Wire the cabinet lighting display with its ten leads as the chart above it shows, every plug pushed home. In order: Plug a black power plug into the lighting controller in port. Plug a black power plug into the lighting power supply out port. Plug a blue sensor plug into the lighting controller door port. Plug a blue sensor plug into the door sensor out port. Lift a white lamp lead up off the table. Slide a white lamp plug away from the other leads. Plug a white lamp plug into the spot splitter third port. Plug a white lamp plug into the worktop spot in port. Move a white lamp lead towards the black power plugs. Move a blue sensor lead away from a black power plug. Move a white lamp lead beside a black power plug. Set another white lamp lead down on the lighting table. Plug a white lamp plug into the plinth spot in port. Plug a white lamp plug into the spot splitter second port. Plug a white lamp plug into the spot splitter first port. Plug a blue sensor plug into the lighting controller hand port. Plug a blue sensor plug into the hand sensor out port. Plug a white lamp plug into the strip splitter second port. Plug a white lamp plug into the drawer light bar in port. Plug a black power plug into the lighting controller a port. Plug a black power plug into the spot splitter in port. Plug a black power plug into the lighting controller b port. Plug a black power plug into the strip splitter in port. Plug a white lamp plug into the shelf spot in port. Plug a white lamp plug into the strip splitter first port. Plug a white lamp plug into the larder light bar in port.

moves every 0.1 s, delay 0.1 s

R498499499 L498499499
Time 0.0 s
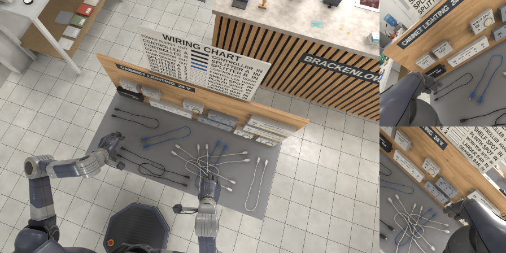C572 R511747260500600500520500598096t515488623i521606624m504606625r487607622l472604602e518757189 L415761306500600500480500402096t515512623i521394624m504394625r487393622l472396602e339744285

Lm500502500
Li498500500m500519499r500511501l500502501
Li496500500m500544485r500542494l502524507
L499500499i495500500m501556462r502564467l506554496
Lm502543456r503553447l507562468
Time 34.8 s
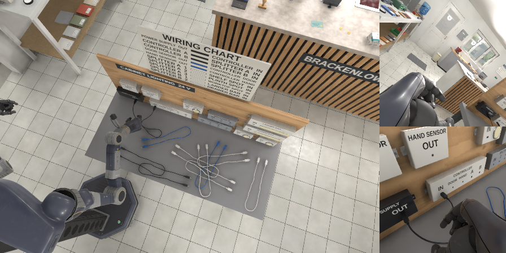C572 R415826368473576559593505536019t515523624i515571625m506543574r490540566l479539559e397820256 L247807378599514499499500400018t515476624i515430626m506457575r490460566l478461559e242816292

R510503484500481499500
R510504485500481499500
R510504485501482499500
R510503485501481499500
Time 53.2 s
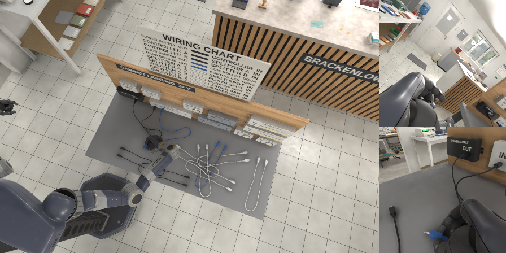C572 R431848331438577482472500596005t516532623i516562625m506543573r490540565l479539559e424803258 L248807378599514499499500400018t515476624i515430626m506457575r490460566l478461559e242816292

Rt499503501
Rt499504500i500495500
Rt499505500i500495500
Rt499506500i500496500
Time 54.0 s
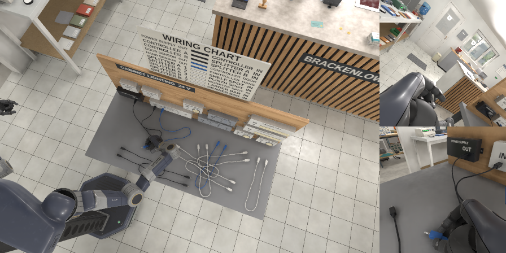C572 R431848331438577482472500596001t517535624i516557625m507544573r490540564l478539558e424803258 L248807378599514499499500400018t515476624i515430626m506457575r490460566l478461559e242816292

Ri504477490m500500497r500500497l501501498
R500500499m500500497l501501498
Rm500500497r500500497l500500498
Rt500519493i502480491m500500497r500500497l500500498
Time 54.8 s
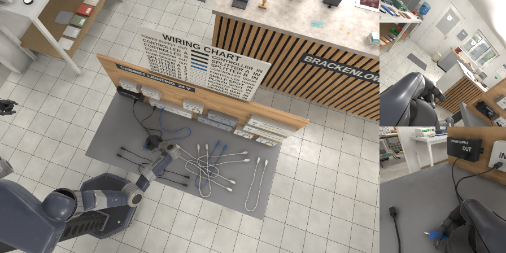C572 R431848331438577482472500596001t515535624i516558625m507544566r490540558l479540553e425803257 L248807378599514499499500400018t515476624i515430626m506457575r490460566l478461559e242816292

R500478498501510500500t502514495i503485494m500501498r500501499l500501499e495507483
R499476497501515500500m500501498l500501499
R498477499500518500500r499501499
R497479503500518501500
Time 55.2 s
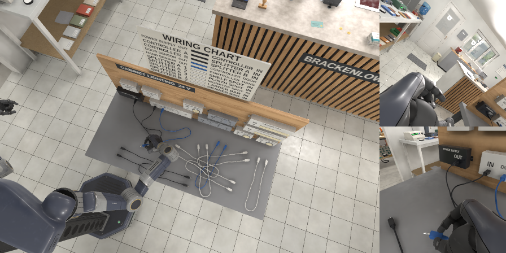C572 R431838331437577493489500599001t516535624i517557625m507545563r490541557l478542551e420808248 L248806378599514499499500400018t515476624i515430626m506457575r490460566l478461559e242816292

R494481508500518501500t501518494i502482493r499502499
R492483511500518500500t502516495i502484494
R491484513500518500500
R491485513500518500500t502514495i503485494
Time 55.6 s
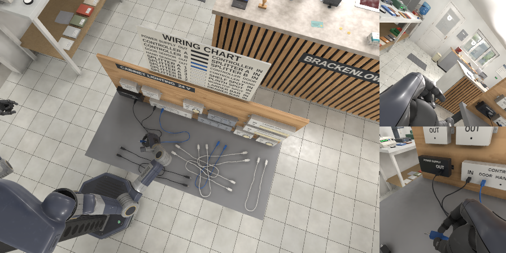C572 R428830336437577511517500599001t516535624i516558625m507545563r489543556l478542551e413813245 L248807378599514499499500400018t515476624i515430626m506457575r490460566l478461559e242816292

R491486513500518500500
R490486514500518500500e486507497
R490486514500518500500e487506499
R490486514500518500500e487507501
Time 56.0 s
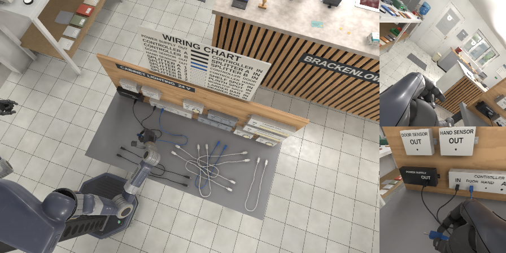C572 R425824343442577528543500590001t516535624i517557625m507545563r489543556l478542551e406816244 L247806378599514499499500400018t515476624i515430626m506457575r490460566l478461559e242816292

R489487515500518501500e488506504
R490487515501519500500e490505505
R489487515501518500500
R489487514500518500500
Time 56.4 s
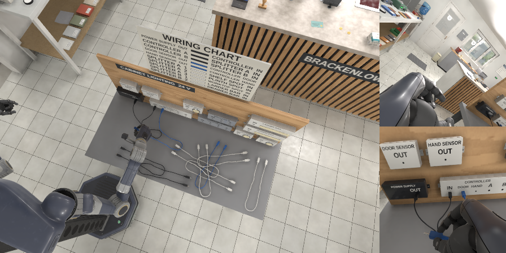C572 R421818351452577543567500575001t516535624i517557625m507545563r489543556l478542551e402819246 L247807378599514499499500400018t515476624i515430626m506457575r490460566l478461559e242816292

R489487515500518500500 L500499499
R490487515500519500500
R490487515500519500500
R490487515500518500500t503517495i502484494
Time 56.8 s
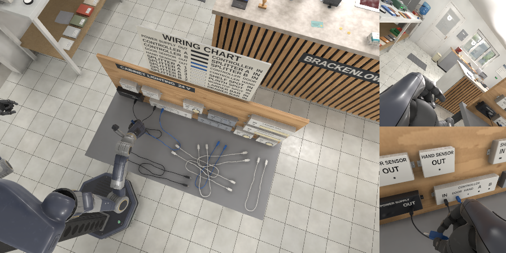C572 R416813358466577554584500553001t516535624i517557625m507545563r489543556l478542551e402818253 L247807378599514499499500400018t515476624i515430626m506457575r490460566l478461559e242816292

R490488516500518500500t502515495i501486495
R490488516501519500500t503517495i502484494
R490487516501519500500t502514495i502485494
R491487516500518501500
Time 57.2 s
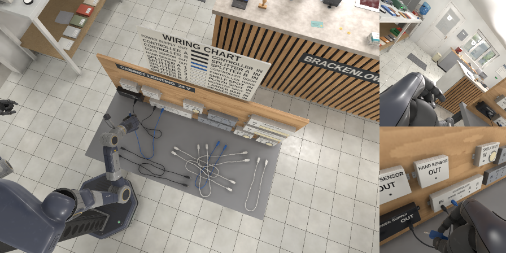C572 R412808366482577562596500528001t517535624i516558625m507545562r489543556l478542551e405815265 L247807378599514499499500400018t515476624i515430626m506457575r490460566l478461559e242816292

R491488517500518501500t501514495e506481540
R490488517500519500500t501518494i503482493
R491488517500519500500t501516494i503484494
R491488518500518500500t501515495i502486495
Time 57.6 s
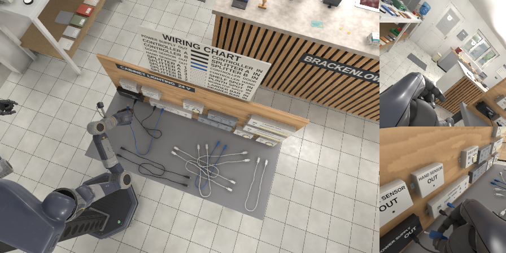C572 R409802374500577564600500500001t517535624i516557625m507545562r489543556l478542551e405806283 L247807378599514499499500400018t515476624i515430626m506457575r490460566l478461559e242816292

R492488519500518500500
R494490519500517500500t501514495i503485494
R497493520500514500500
R500495520500510500500
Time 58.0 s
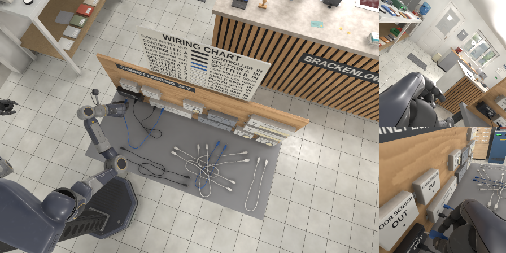C572 R406798383517577562597500474001t517535624i516558625m507545562r489543556l478542551e399796299 L247807378599514499499500400018t515476624i515430626m506457575r490460566l478461559e242816292

R503498516500506500500
R505500512
R504500506
hold
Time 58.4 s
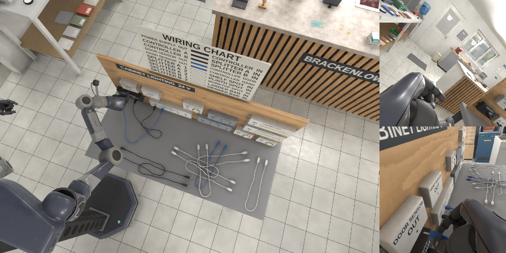C572 R408797391522577560594500466001t517535624i517557625m507545562r489543556l478542551e396792303 L247807378599514499499500400018t515476624i515430626m506457575r490460566l478461559e242816292

hold
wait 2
R501499498
hold
hold
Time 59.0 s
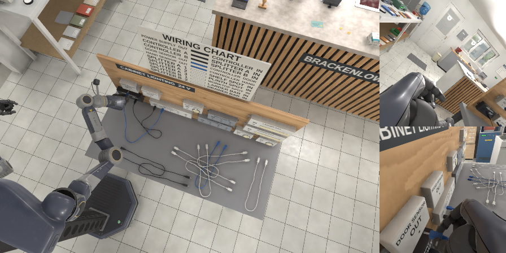C572 R408797391521577561594500467001t517535624i517557625m507545562r489543556l478542551e396792303 L247807378599514499499500400018t515476624i515430626m506457575r490460566l478461559e242816292

hold
R501500502499503500500
R501501506498506501500
R501500505499505501500
R501500503
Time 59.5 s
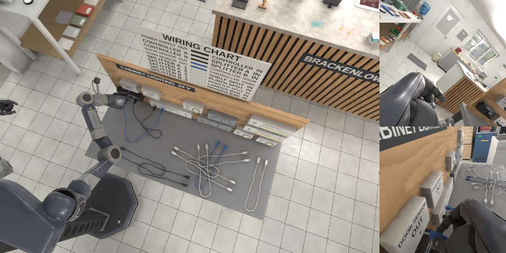C572 R408798392524578558592500462001t517535624i517557625m507545562r489543556l478542551e394789306 L247807378599514499499500400018t515476624i515430626m506457575r490460566l478461559e242816292

R502499501
R502499500
R502499500
R502499501
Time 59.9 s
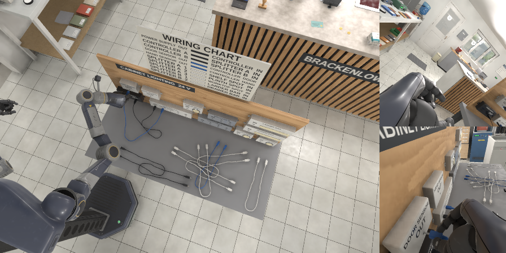C572 R408798394524578558592500461001t517535624i517557625m507545562r489543556l478542551e394788307 L247807378599514499499500400018t515476624i515430626m506457575r490460566l478461559e242816292

R501499502
R501499502
R501499503500501500500t503515495
R501500504500502500500t504518494i502482493
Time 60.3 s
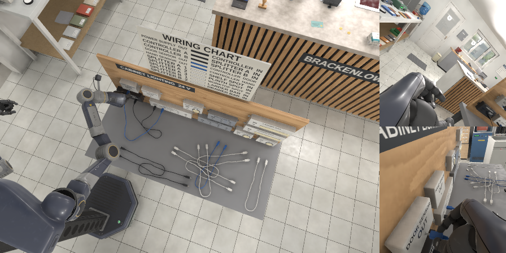C572 R409798395525578557592500461001t516535624i517557625m507545562r489543556l478542551e393787308 L247807378599514499499500400018t515476624i515430626m506457575r490460566l478461559e242816292

R501500503t505521492i503479491
Rt505524490i504476489
Rt504527489i505474488
Rt505529487i506471486
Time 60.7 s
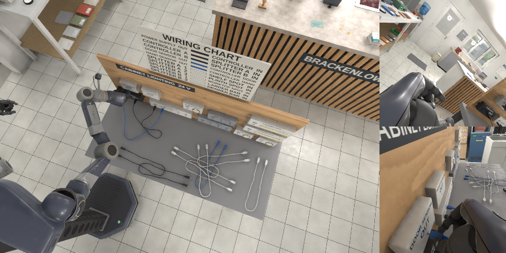C572 R408798396526578557591500459001t516536624i516557625m507545562r489543556l478542551e393786308 L247807378599514499499500400018t515476624i515430626m506457575r490460566l478461559e242816292

Rt505531486i506470484
hold
R502500500t506533484i507468482
R502500501501498500500t506535482i507466480
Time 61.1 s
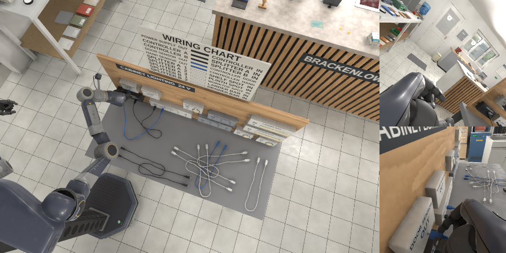C572 R409798396526578557591500459000t516536624i516557625m507545562r489543556l478542551e393786308 L247807378599514499499500400018t515476624i515430626m506457575r490460566l478461559e242816292

R503500502501497500500
R503500503
R502500504
R501501505500501500500
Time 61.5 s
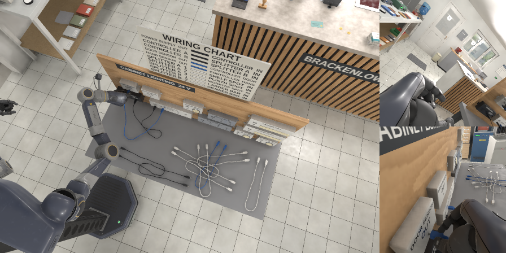C572 R409798396524578558592500461000t516536624i516557625m507545562r489543556l478542551e393787308 L247806378599514499499500400018t515476624i515430626m506457575r490460566l478461559e242816292

R501501505
R502500505
hold
hold
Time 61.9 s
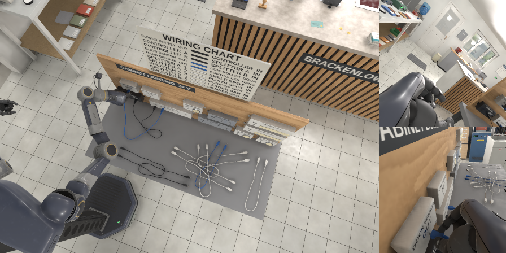C572 R409798396525578557592500460000t515537624i516558625m507545562r489543556l478542551e392786309 L247806378599514499499500400018t515476624i515430626m506457575r490460566l478461559e242816292

hold
R502500504501499499500
R502499505
R502501506
R502503506
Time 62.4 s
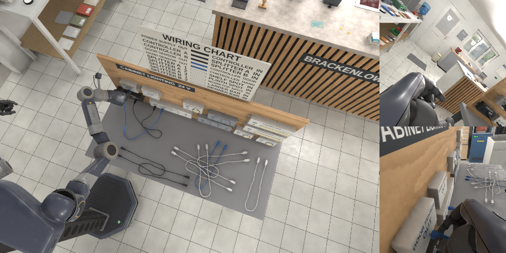C572 R409798397525578557592499460000t515537624i516558625m507545562r489543556l478542551e392785309 L247806378599514499499500400018t515476624i515430626m506457575r490460566l478461559e242816292

R502501507e502495502
R501498505501500500500
R502500505
R501502506501500500500
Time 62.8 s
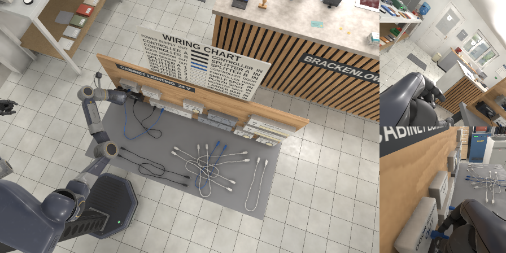C572 R409798398526578557592499460000t515537624i516558625m507545562r489543556l478542551e393784310 L247806378599514499499500400018t515476624i515430626m506457575r490460566l478461559e242816292

R501502506
R502501507t509533483
hold
Rt505534483
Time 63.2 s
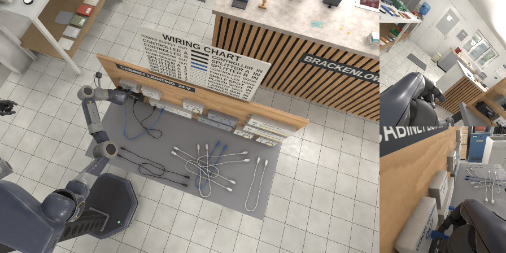C572 R409798398526578557591499459000t514538623i516558625m507545562r489543556l478542551e392784310 L247806377599514499499500400018t515476624i515430626m506457575r490460566l478461559e242816292

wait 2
R503500503
R504499500t505526488i506472486
R503499498t502509497i502490497
R503499496t500499500i500501500
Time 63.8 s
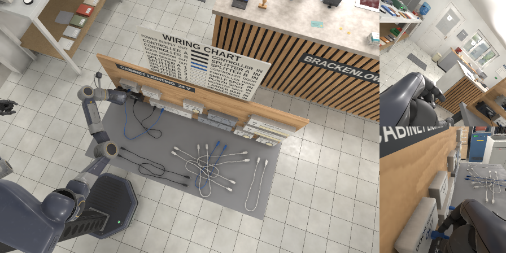C572 R409798398526578558592500460000t514537624i516558625m507545562r489543556l478542551e393785309 L247807378599514499499500400018t515476624i515430626m506457575r490460566l478461559e242816292

Rt500498500i500502500
R502498496t500501500i500501500
R498493487t500501499i500502500
R494488477500499500500t500496499i499506500m500500502r500499501l500499501
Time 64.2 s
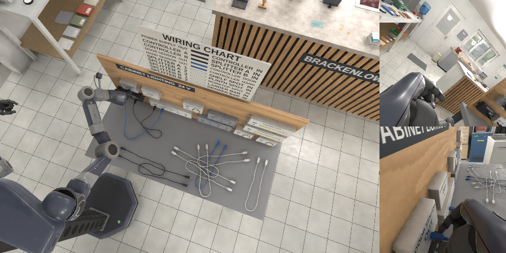C572 R409796395526577558592500460004t514533624i516560626m507545562r489543556l478542551e394786308 L247807378599514499499500400018t515476624i515430626m506457575r490460566l478461559e242816292

R495491470498494501500t501489499i499510500r500499502
R499498468496488502500t501489501m500499507r500498506l501498505
R507503470495484502500t501493501m500499504r500499504l501499504
R514506473495483501500i500502500m499499507r500499507l501499506
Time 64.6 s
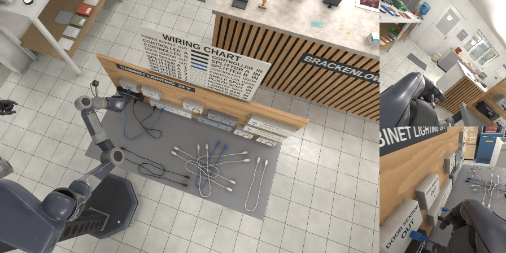C572 R408795383515580558597500475018t514523624i515570626m507544568r490541560l478540555e401795299 L247807378599514499499500400018t515476624i515430626m506457575r490460566l478461559e242816292

R519507476494482501500m499500505e523516470
R520507478494482500500m500500505r500499504l500499504e522513470
R521507478494482500500l500500502
R521508478494482500500m500500502
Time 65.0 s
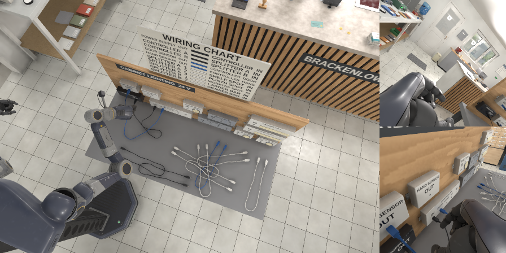C572 R416798373499585552600499502019t514523624i515571626m506543573r490540565l478539559e410802286 L247807378599514499499500400018t515476624i515430626m506457575r490460566l478461559e242816292

R522507479495482500500r500500501
R522507480495482499500
R522507480494482498500
R522508480494482498500
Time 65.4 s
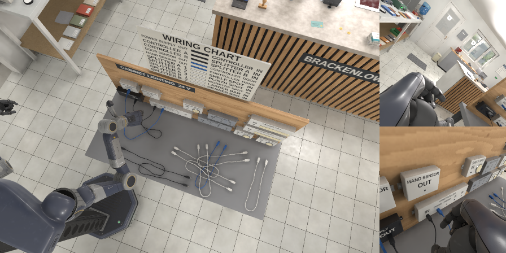C572 R425802364487590542596500530019t514523624i515571626m506543574r490540566l478539560e414806273 L247807378599514499499500400018t515476624i515430626m506457575r490460566l478461559e242816292

R522508480495483498500e510503476
R521507480495483498500
R521507480495482497500
R522508481496482497500
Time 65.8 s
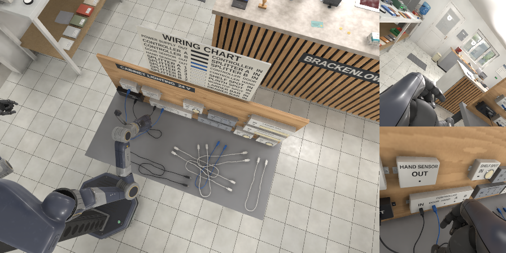C572 R434806355481593531584500554019t514523624i515571626m506543574r490540566l478539560e418807263 L247807378599514499499500400018t515476624i515430626m506457575r490460566l478461559e242816292

R522508481496482497500
R521508481496482496500
R521507481496482495500
R521507481496482495500
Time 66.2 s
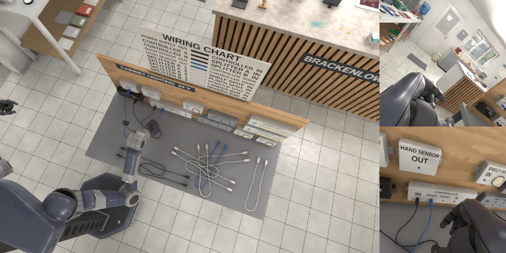C572 R443809347479596519566499575019t514523624i515571626m506543574r490540566l478539560e420807256 L247807378599514499499500400018t515476624i515430626m506457575r490460566l478461559e242816292

R521508481496482495500
R521508480497482495500e509494486
R521508480498482495500
R521508480498482495500
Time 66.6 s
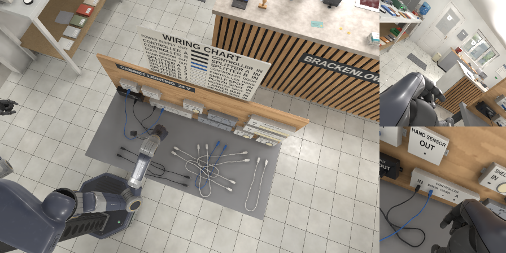C572 R453813338483598509543499590019t514523624i515571626m506543574r490540566l478539560e424805250 L248807378599514499499500400018t515476624i515430626m506457575r490460566l478461559e242816292

R520508481498483495500
R520508481498483494500
R520508481498482494500
R520508480499482494500
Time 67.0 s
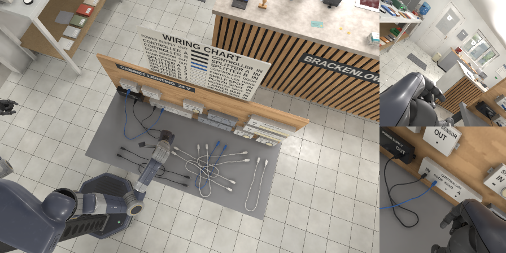C572 R462817330489599502518500598019t514523624i515571626m506543574r490540566l478539560e427802247 L248807378599514499499500400018t515476624i515430626m506457575r490460566l478461559e242816292

R520507480500482494500
R520508480500482494500
R518507482500483495500
R515506484500486496500
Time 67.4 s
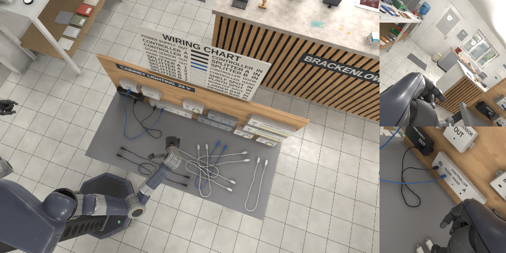C572 R471821321497600500491500600019t514523624i515571626m506543574r490540566l478539560e430799244 L248806378599514499499500400018t515476624i515430626m506457575r490460566l478461559e242816292

R509503490501492497500
hold
hold
hold
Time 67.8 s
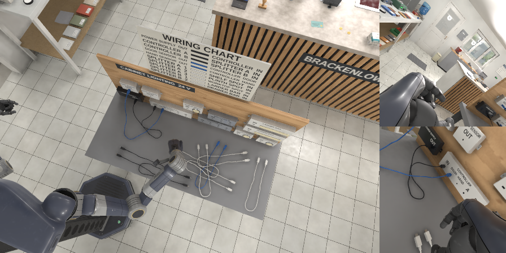C572 R473822319500600501484499599019t514523624i515571626m506543574r490540566l478539560e430798244 L248806378599514499499500400018t515476624i515430626m506457575r490460566l478461559e242816292

hold
hold
R499500499
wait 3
B498497500
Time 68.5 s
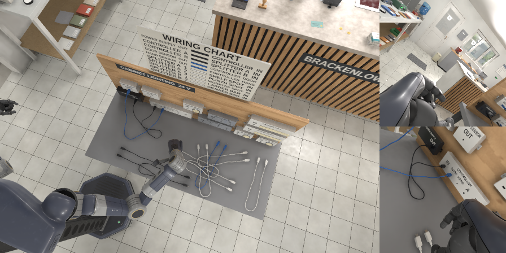C572 R473822319500600501484499599019t514523624i515571626m506543574r490540566l478539560e430798243 L248807378599514499499500400018t515476624i515430626m506457575r490460566l478461559e242816292

B493489501
B485478501
R502500496500500500500 B478468502
B472459502
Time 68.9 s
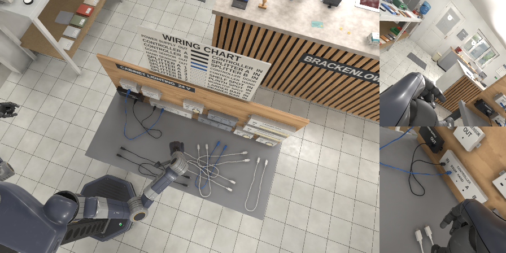C572 R478822312500600500483500599019t514523624i515571626m506543574r490540566l478539560e436798235 L252807370599514499499500400018t515476624i515430626m506457575r490460566l478461559e248816283

B468453502
B466451502
B467451503
B469453503
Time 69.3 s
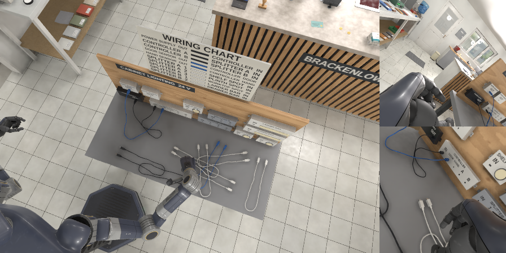C572 R493822291500600501483499598019t514523624i515571626m506543574r490540566l478539560e451798215 L267806347599514500500500400018t515476624i515430626m506457575r490460566l478461559e262816262

B473459502
B478468501
B484477501
B492488501
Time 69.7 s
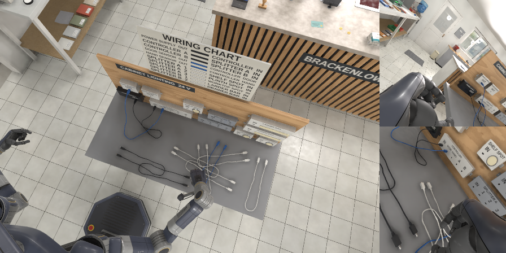C572 R504822277500600501482499598019t514523624i515571626m506543574r490540566l478539560e462798202 L278806332599514501501500400018t515476624i515430626m506457575r490460566l478461559e272816247

hold
hold
hold
hold
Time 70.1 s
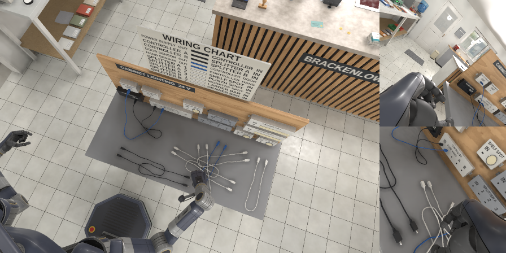C572 R503822278500600500482500598019t514523624i515571626m506543574r490540566l478539560e462798201 L277807333599514501501500400018t515476624i515430626m506457575r490460566l478461559e273816246

hold
hold
hold
hold
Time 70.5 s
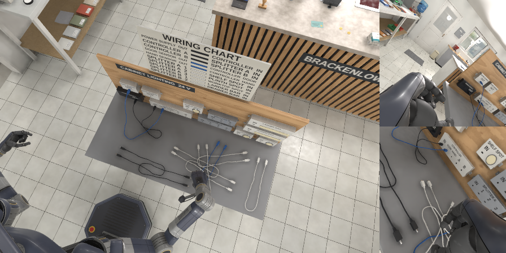C572 R504822277500600501482499598019t514523624i515571626m506543574r490540566l478539560e462798201 L278806332599514501501500400018t515476624i515430626m506457575r490460566l478461559e273816246

hold
Rt501499500i500502500
Rt500491502i499511502
Rt500478502i499524501
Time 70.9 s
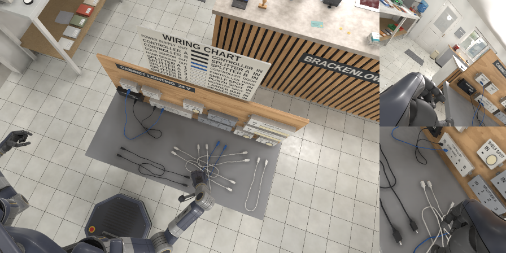C572 R504822277500600500482500598022t515521625i515574626m506543574r490540566l478539560e462798201 L277807332599514501501500400018t515476624i515430626m506457575r490460566l478461559e273816246

Rt500470499i500529498
Rt501474497i501524496
Ri501513497
Rt500493498
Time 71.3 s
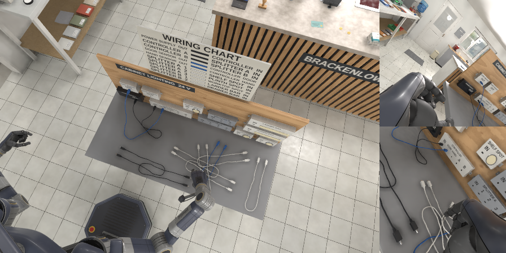C572 R504822277500600500482500598069t515490624i515605624m506543574r490540566l478539560e462798201 L277807332599514501501500400018t515476624i515430626m506457575r490460566l478461559e273816246

hold
Rt500502500i500499500
R502502493t500513501i500491501
R507506485t500516500i500489502
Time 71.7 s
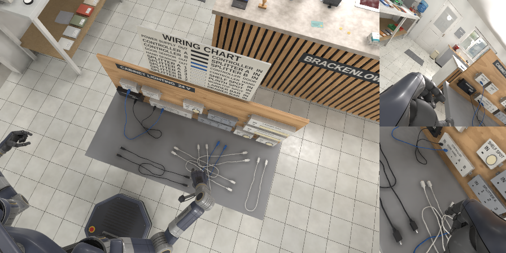C572 R504822276500600500482500598066t515492624i515603624m506543574r490540566l478539560e462798200 L277807332599514501501500400018t515476624i515430626m506457575r490460566l478461559e273816246

R512510477500501500500t500515496i500484497
R516513470t500512489i500486491
R518516466500501500500t500512484i500487486
R518519465t501510487i501489486
